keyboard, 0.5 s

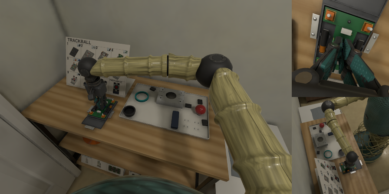R -237 538 489, 0 100 0, -96 0 29, 5. Base. Camera 1375, 0 70 71, 100 0 0

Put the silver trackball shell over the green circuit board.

> d27 r28 w8 k1 e2 j1 z34
